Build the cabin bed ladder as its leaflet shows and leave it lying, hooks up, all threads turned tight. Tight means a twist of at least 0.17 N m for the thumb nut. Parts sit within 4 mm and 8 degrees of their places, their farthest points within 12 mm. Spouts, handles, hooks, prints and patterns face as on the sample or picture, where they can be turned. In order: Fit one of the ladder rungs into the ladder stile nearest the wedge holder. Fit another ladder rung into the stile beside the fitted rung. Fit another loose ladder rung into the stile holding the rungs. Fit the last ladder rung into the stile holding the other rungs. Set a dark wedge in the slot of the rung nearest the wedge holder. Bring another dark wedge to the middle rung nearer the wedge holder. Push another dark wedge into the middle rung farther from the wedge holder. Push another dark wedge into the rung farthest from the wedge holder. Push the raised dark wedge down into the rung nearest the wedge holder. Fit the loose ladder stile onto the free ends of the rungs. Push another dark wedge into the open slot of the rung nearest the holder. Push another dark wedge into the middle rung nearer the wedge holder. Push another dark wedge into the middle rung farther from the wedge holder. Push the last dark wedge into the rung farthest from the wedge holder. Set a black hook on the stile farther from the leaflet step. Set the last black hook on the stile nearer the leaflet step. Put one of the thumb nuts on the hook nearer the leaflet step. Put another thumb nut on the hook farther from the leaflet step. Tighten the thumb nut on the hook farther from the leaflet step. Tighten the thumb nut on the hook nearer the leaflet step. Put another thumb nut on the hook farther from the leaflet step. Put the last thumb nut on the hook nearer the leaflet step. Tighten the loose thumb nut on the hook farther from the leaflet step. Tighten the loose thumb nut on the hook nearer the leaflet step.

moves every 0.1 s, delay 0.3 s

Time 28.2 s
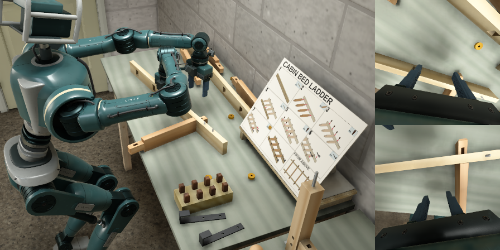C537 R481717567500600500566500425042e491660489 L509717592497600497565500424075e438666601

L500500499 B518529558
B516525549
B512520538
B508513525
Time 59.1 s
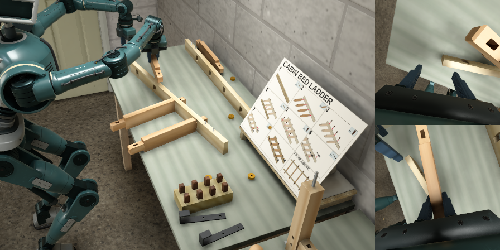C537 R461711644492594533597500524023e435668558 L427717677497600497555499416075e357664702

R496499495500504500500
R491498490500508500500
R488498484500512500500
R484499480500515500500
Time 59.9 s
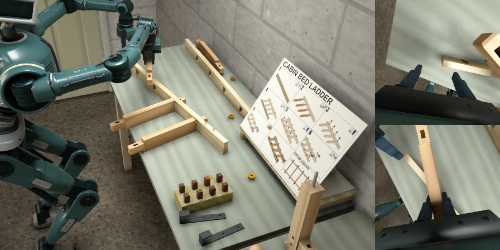C537 R455710638498594534600499506023e439667546 L427717677497600497555499416075e357665702

R481499478500517501500
R482500478499517500500 L501499499
R482499478499517500500 L506499491
R481499478500517501500 L513499482
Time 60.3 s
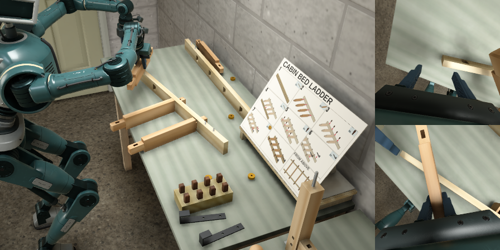C537 R447710628507594534598500479023e441664534 L427717677497600497555499416075e357665702

R482499477500517501500 L521499472
R482500477500517500500 L526499464
R482499478500517500500e497488491 L528499460e534495475
R482499478500517500500 L529499459e534495472
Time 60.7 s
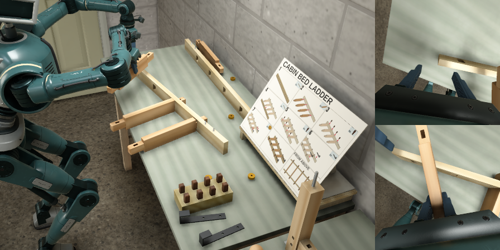C537 R439710618516594531589500454023e441660527 L429716673497600497555499416075e360664700

R482500478499517500500 L529499460e534498469
R482503478499517501500 L529500460e532501467
R484514481500515501500 L530500460e531500463
R488526485500511500500 L529500460e528500461
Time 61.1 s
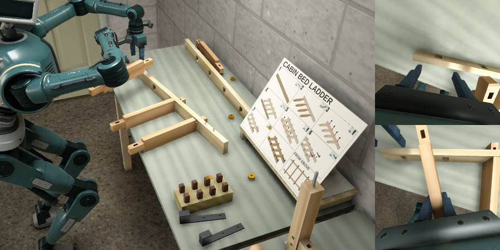C537 R431710608524594526574500433023e440656522 L442716656497600497555499416075e375663689

R493527492 L528500461e527503458
R497521498500501501500 L527501464e523503457
R499512500 L520506473
L511509484
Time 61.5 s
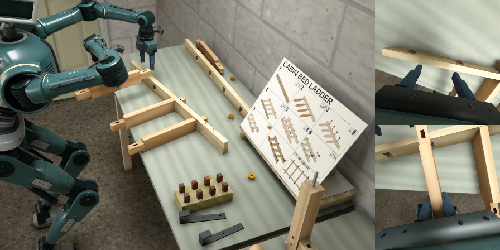C537 R424717600528594519557500418023e440656522 L455716638497600497555500416075e389663673

L505506493
hold
hold
R500499499500501499500
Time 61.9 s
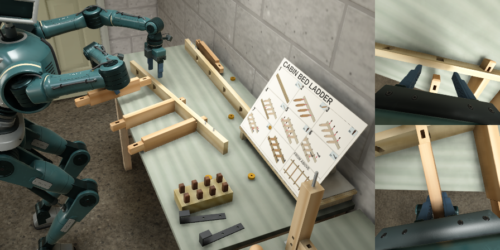C537 R424723599528594519556500417023e441659522 L464718626497600497555500416075e397665658

hold
R500499500500500500500
hold
hold
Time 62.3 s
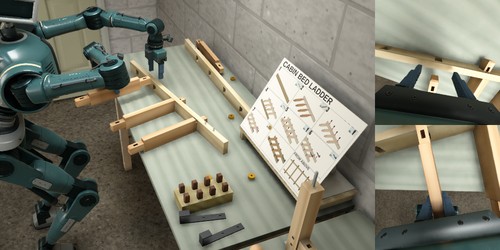C537 R424723599528594519556500417023e441659522 L464719626497600497555499416075e397665657

hold
hold
L500500501
R500499501
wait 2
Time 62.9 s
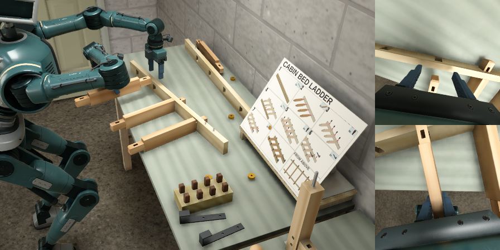C537 R424723599528594519556500417023e441659522 L464718626497600497555499416075e397665658

hold
R500507500 L507507504
R501516501 L513514507
R503522501 L511520506
R503522501 L506523503
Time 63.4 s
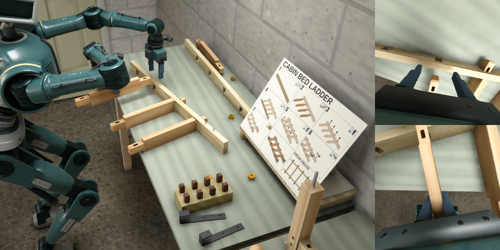C537 R424723599528594519556500417023e441659523 L464719626497600497555499416075e397665658

R504517503 L502524502
R504511503 L500524500500500500500
R503505502 L499522500
L499518499
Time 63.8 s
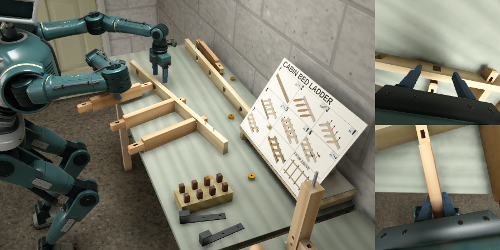C537 R425732600528594519555500417023e442665524 L468727628497600497555499416075e399671654

L500510500
L500504500
hold
hold
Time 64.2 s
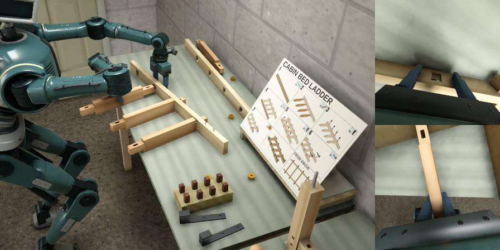C537 R426735601528594519555500417023e442667524 L468737628497600497555499416075e399677654

hold
R503499502
R507499505
R508499506
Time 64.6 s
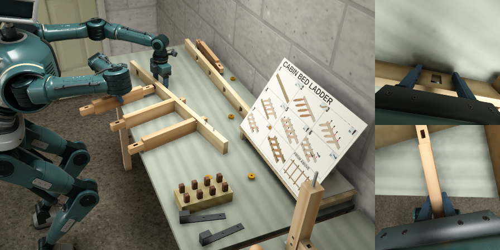C537 R426735601528594519556500417023e442667524 L468737628497600497555499416075e399677653

R508499506
R508499506
R509499506
R509499506
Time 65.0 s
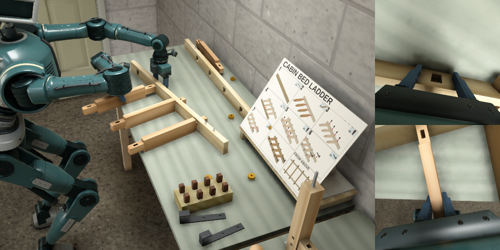C537 R429735603528594518555500417023e442667525 L468737628497600497555499416075e399677654

R508499506
R505499504e500498501
Re499495502
Le501497500
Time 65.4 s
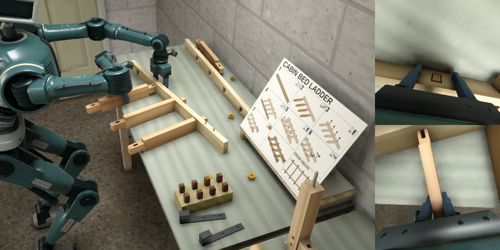C537 R433735605528594518555500417023e442667526 L469737628497600497555499416075e399677654

hold
hold
hold
hold
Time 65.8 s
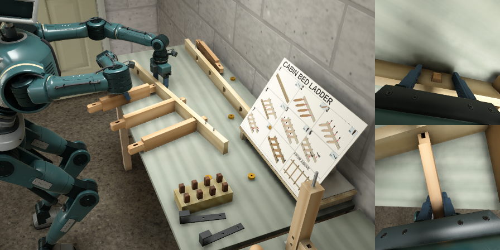C537 R433735606528594518555500417023e442666527 L469737628497600497555499416075e399676654

R507499505 L498500499
R514499509 L496500498
R516499511 L496500497
R514499510
R509499506
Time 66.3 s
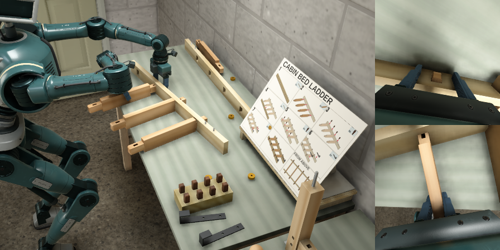C537 R434735606528594518555500417023e442666527 L468737628497600497555499416075e399676654

hold
hold
hold
hold
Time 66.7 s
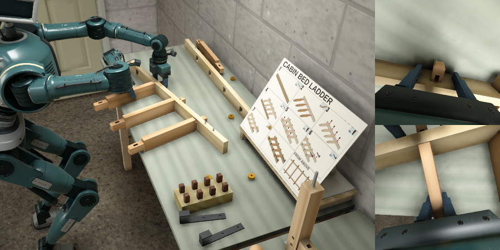C537 R439735610528594518556500417023e442667529 L468737628498600497555499416075e399676655

R502499500 L499500498
R501499499 L500500499
R500499499
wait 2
L501499501
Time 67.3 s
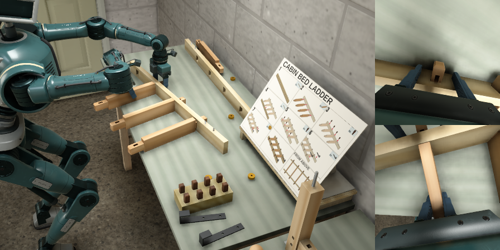C537 R439735609528594519556500417023e442667529 L468737628497600497555499416075e399676654

R500500500500499500519 L503499502
hold
hold
hold
R500500499
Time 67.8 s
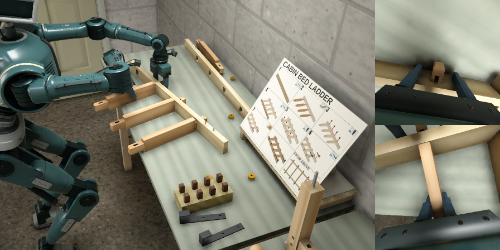C537 R439735610528594519556500417028e442667528 L469737628497600497555499416075e399676653

hold
R500500500
hold
hold
